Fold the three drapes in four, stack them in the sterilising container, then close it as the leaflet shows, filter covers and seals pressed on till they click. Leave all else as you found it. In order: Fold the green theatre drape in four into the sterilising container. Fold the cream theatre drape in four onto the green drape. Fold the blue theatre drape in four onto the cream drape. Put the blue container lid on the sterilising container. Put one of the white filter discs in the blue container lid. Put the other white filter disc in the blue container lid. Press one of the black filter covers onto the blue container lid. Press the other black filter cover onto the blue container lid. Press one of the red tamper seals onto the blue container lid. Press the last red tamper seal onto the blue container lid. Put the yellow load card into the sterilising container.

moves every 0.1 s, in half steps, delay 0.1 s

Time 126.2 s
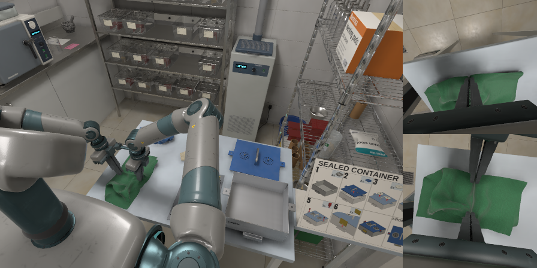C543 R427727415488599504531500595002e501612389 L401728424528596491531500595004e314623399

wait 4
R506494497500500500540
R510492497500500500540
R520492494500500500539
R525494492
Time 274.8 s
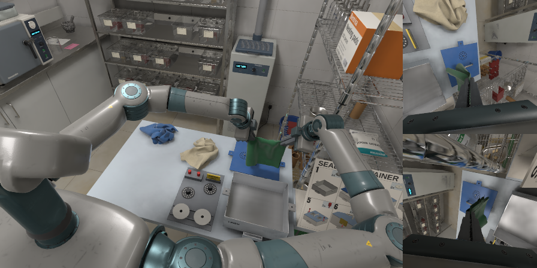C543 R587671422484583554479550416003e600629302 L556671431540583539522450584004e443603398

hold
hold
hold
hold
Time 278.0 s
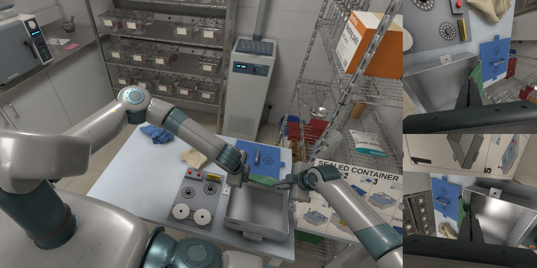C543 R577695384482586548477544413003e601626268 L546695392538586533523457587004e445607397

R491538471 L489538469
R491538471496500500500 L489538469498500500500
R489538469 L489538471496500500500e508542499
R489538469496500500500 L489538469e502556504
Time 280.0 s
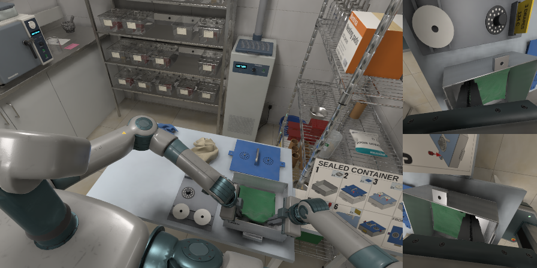C543 R571724361478592532476526407003e600627263 L540724369535592517524473593004e446636397

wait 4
R498500500
hold
hold
hold
R498496496494500501515 L498500496492500503514
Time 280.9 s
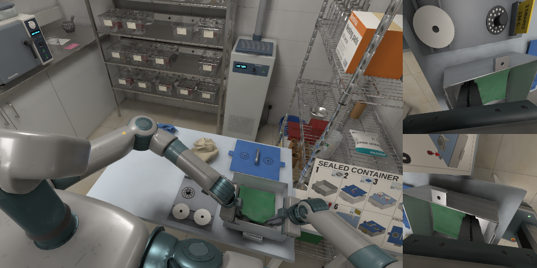C543 R571725361478592531476526407003e600627263 L540724369535592517524474593004e446636397

R495496494490498503500 L499500494488500505500
R496494496490498503500 L500498496488500505500
hold
R496496498
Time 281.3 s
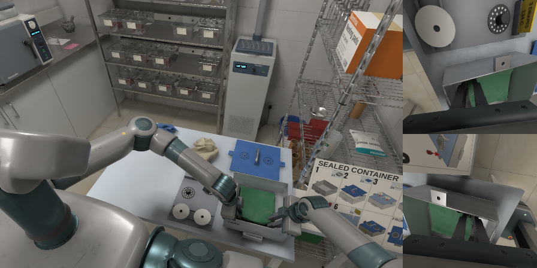C543 R571724360476593527476522405018e600628264 L540724368533594512525479595018e445637397

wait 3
L498498498
hold
R498490498498500500500 L498492496498500498500
R498478496496502500500 L496478496496500498500
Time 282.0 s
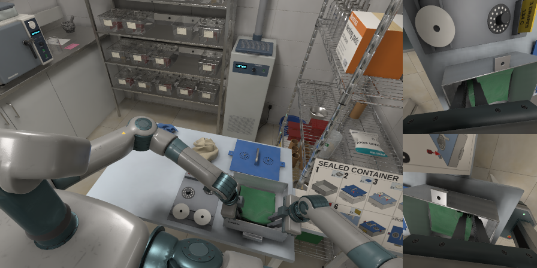C543 R571724360476593527476521405018e600628265 L540724368532594512525480595018e445637397

R498466496494502501500 L496466496494500501500
R497460494492502501500 L496460496494500501500
R497458494492500501500 L495458494492500501500
R497456494492500501500 L497458494492500501500
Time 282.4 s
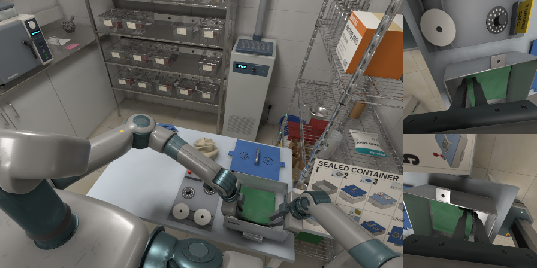C543 R571720360476594524475518405018e600627265 L540720368532594509525483595018e444635398

R496448496492500501500 L498450496492500501500e497472506
R494436501490500503500 L496438498492500501500
R494424505490500503500 L494424503490500503500
R495418507490500503500 L492416505490500503500
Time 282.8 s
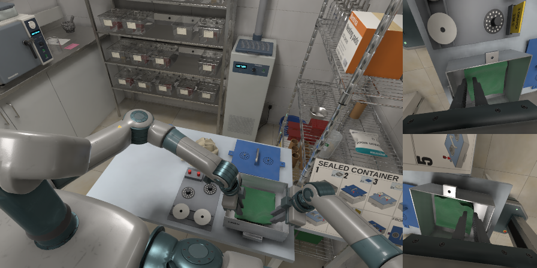C543 R571713359475595520475514404018e600626265 L540713367532595505525486596018e443631400

R495416507490500503500 L495414507490500503500
R492414505490500503500 L495414507490500503500
R494428505490500503500 L494428505490500503500
R496452500
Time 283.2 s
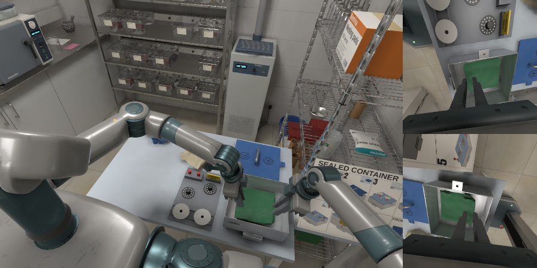C543 R571700361474595515475508404018e601626267 L539700369531595500525492597018e441625402

R496476500 L496478500
L498492498
hold
hold
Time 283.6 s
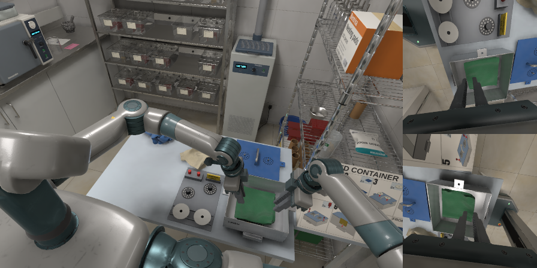C543 R570694361473596512474505403018e601626269 L539694369530595497525495597018e440622402

R486488503498502496500 L474486519500496502500
R475476508495502492500e504506516 L450476539498492504500e460480526
R463468514495504490500e506500540 L429466557497490508500e443472534
R459464516493506491500 L420464564495488509500e439470536
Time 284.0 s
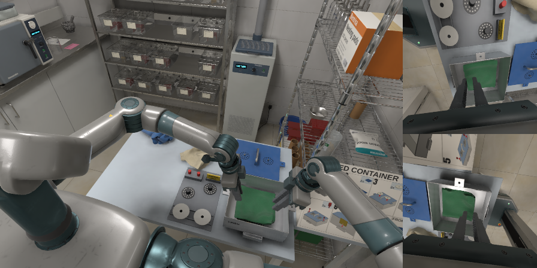C543 R569692362475596511474504404018e601626270 L535692372528596498523496597018e438621404

R457462516493506491500 L420462564495488511500e437476534
R461460516491506491500 L420462562497488510500e435476532
R461462514491506491500 L422462562497488510500e440476528
R461462514491506491500 L420462562497488510500e438474526
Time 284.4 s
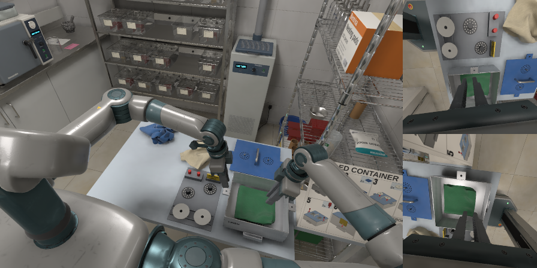C543 R562687365480598508471502404018e602626277 L523687383524597497516499599018e427617410

R459462514493506491500 L420462564495488511500
R459464514493506491500 L418464564495488511500
R461474514493508491500 L414476565497484510500
R461486514495508492500 L408490563499480510500
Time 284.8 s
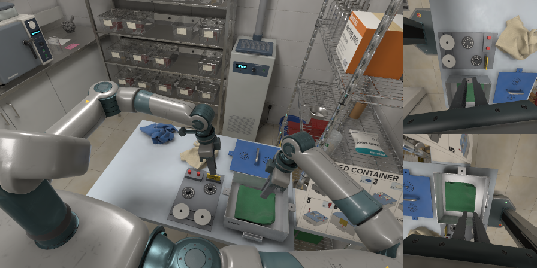C543 R556681367486599505467500405018e602627287 L511681393519598496510502600018e416612414

R463494516497510492500 L402500564499478508500
R463496516497512494500 L400506566501476508500e420492520
R463496516497512494500 L398506566501476508500
R463498516497512494500 L398506564501476508500
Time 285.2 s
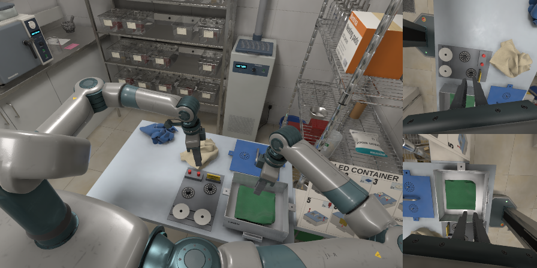C543 R551680370490599503462499408018e601627295 L495681404515599498497503600018e403611418

R463498516497512494500 L400506564499478508500
R463498516497512494500 L400506564499478510500
R463498516497512494500 L398506564499478510500
R463498516497512494500 L398506564501476510500e426500505
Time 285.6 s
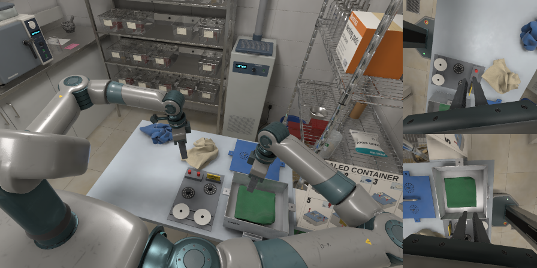C543 R545680372493600502456499410018e600628303 L480682414510599499485503599018e389611420

R463498516497510494500 L398506564501476508500e422494502
R463498516497510494500 L398506564501476508500
R463498514497510494500 L398506564501476508500
R463498514499512494500 L400506564501476508500
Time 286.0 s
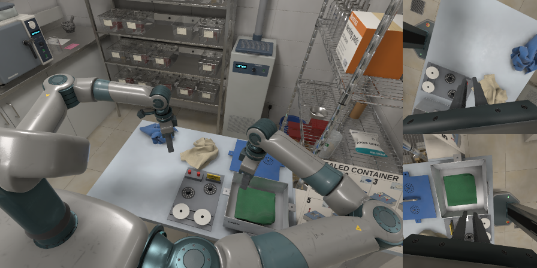C543 R540680375496600501451499413018e598628311 L464684425506600500472502596018e376610421

R463498516499512494500 L400506564501476508500
R463498514497512494500 L405506559501478508500
R473498511 L428504543501484506500
hold
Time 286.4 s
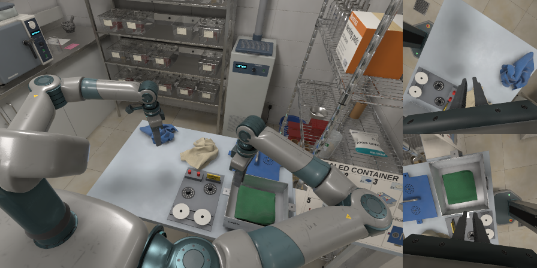C543 R535680378500600500445500416018e595629319 L449685435502600501459500591018e365611420

hold
hold
hold
hold
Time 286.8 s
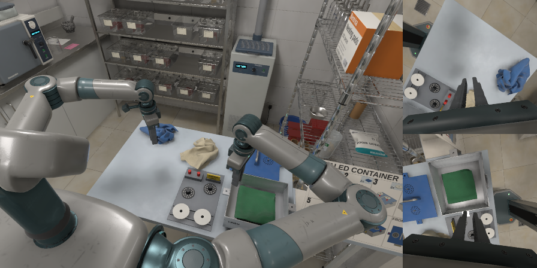C543 R533680378500600500444500417018e594629322 L445685437501600501457500590018e361611419

hold
hold
L500500500
hold
hold
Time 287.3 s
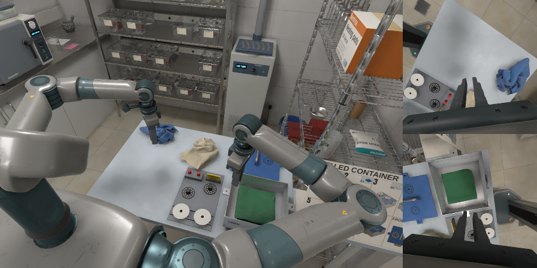C543 R533680378500600500444500417018e594629322 L445685437501600501457500590018e362611419

hold
hold
L519518514500488500537
L541540528500474500500e555518509
L558558543498464500500
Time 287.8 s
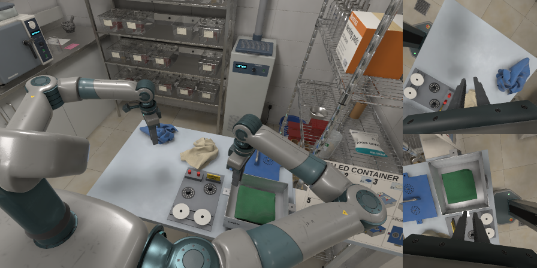C543 R533680378500600500444500417018e594629322 L446686438501600501456500590038e362611419

L567564548500460500500
R500498498 L567564548500460500500
L567564548500460500500
L567564548500460500500
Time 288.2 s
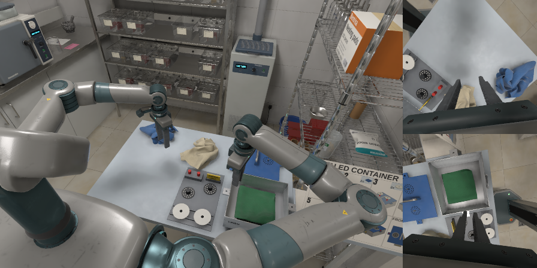C543 R534681378500600500444500417018e594629322 L456696445500600500439500579055e375617421

L567564548502460500500
L569564548502460500500
L565560546502460500500
L547544532502472500500
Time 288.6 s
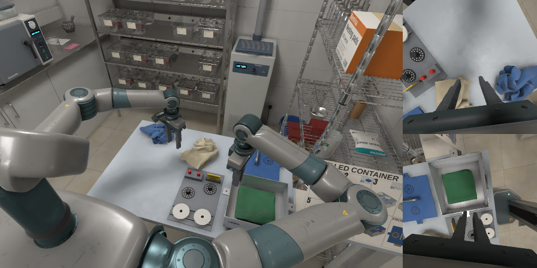C543 R534680378500600500444500417018e594629321 L467706453499600499423500564055e390624421

L526524518
hold
L498500500502498498500
hold
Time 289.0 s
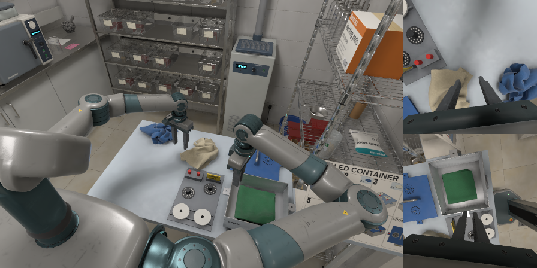C543 R534680378500600500444500417018e594629321 L473712457499600499416500554055e399629419

L498498498
L500500500500492500493
L504506502500478500500
L504512502500466500493e522504496
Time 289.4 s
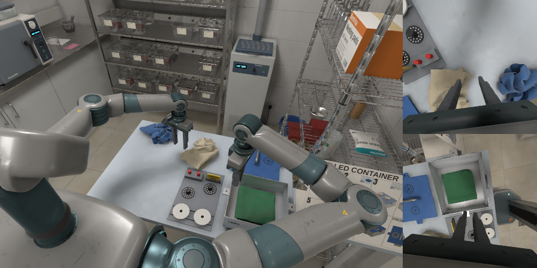C543 R534680378500600500444500417018e594629321 L473712457500600500415500553048e398629419

L506516501500458500500e522508494
L504518502502456500496
L504518502502454500500
L504518504502454500500
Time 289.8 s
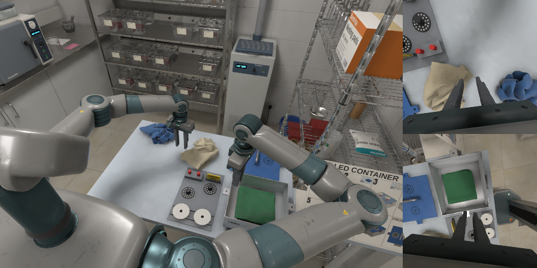C543 R534680378500600500444500417018e594629321 L475714458500600499407500538037e401630419

L504518504500454500500
L506516503500454498500
L506516501500454498500
L506516501502454500500
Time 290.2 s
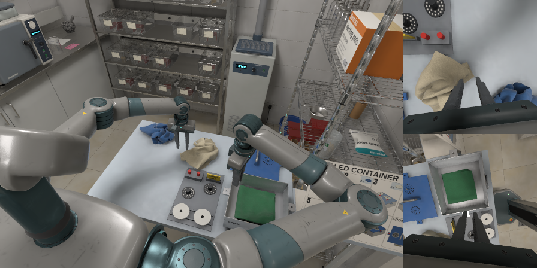C543 R534680378500600500444500417018e594629321 L476718459500600500401500510037e403632418

L506518501502454500500
L504520502502460500500
L502526502502468500500
L502528502500478500500e523518492
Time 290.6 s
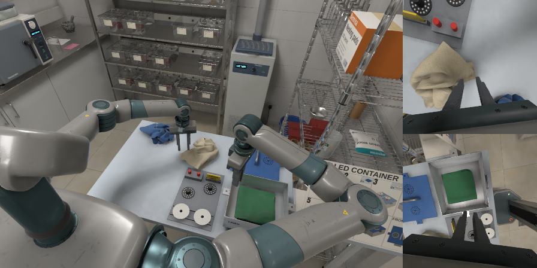C543 R534680378500600500444500417018e594629321 L477720459500600500401500488037e404634417

L502532500500484500500e519518490
L500526500500490500500
hold
hold
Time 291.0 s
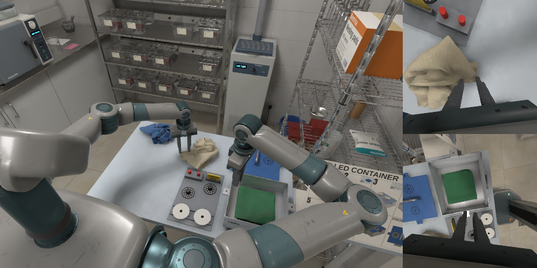C543 R534680378500600500444500417018e594629321 L478726460500600500403500474037e407637417

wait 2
L498498498
hold
L498500498
L498502498
L498504498
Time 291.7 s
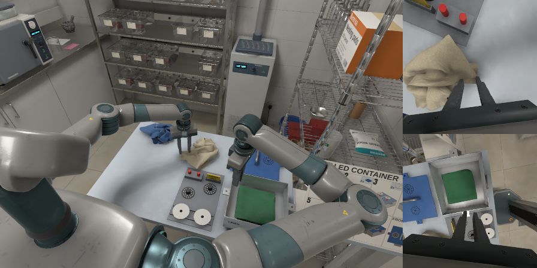C543 R534680378500600500444500417018e594629321 L478727460500600500404500474037e407637416

L498504498
L498506498
L498506498
L498508498
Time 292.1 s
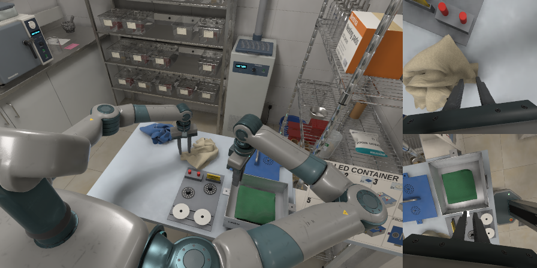C543 R534680378500600500444500417018e594629321 L478728460500600500404500474037e407638416

hold
hold
L498504498
hold
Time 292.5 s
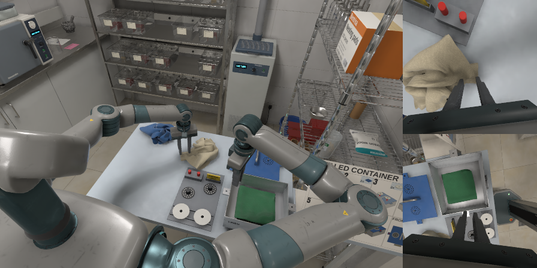C543 R534680378500600500444500417018e594629321 L478728460500600500404500474036e408638416

L496504498500498500500
hold
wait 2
L498504498500500500493
hold
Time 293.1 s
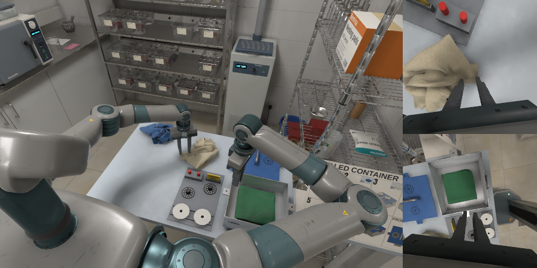C543 R534680378500600500444500417018e594629322 L478728460500600500404500473036e407639416

L496504496500500500493
L496504496
L496504496500500502493
hold
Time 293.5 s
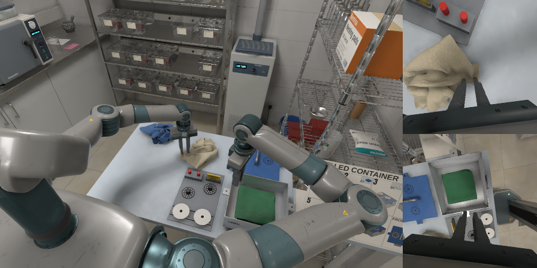C543 R534680378500600500444500417018e594629322 L478728460501600500404501473022e407639416

L496506498500500502494
hold
L494504497500500500497
hold
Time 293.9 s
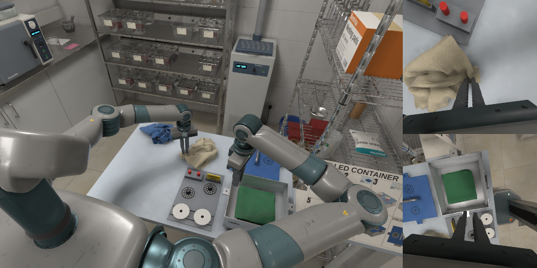C543 R534680378500600500444500417018e594629322 L478728460500600500404500473010e408639416

L496506498500500500497
hold
hold
hold
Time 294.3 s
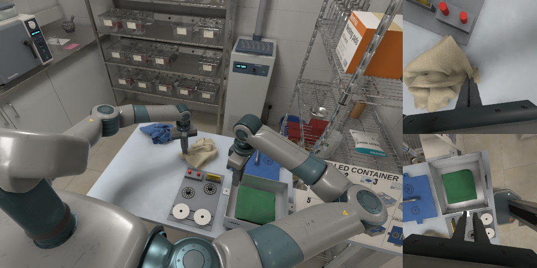C543 R534680378500600500444500417018e594629322 L478728460501600500404501473002e407639416

L496504498
L496504498502500500504
hold
L496506498
L496506498500500502500
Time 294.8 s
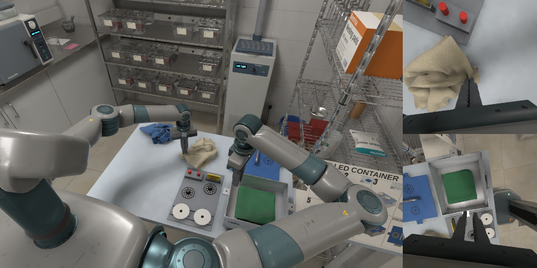C543 R534680378500600500444500417018e594629322 L478728460501600500404501473002e407639416

hold
L496504498
hold
hold
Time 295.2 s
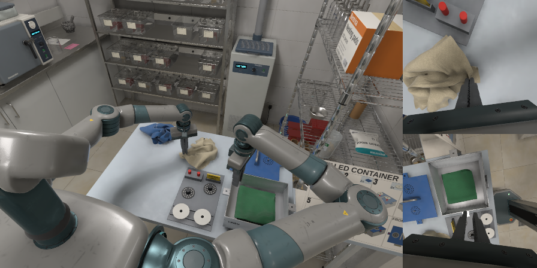C543 R534680378500600500444500417018e594629322 L478728460500600500404500473002e407639416

hold
R491494507502488500527 L496486500
R485490513502474500500 L496466504
R480486520500462500500 L497448506
R478486522500458500500 L499436508
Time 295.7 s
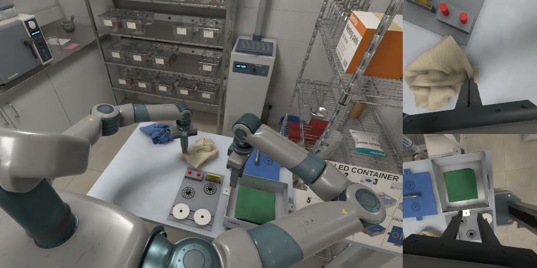C543 R533680380500600500451500413045e594629322 L478726460500600500404500473002e407638416

R476486522500456500500 L499434506
R478486522500456500500 L497432506
R478486522500456500500 L497434508
R478486524502456500500 L497434506e510462501
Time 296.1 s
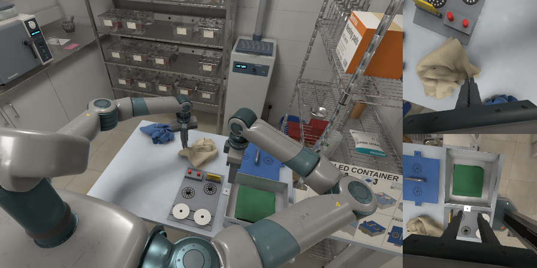C543 R529678383500600500473500404045e591628328 L478716462500600501404500473002e406632417

R476486524502458500500 L499434508
R476484522502458500500e483476532 L499432506500502500500
R474486523500456500500 L498428504
R474486523500456500500e483470532 L496422502
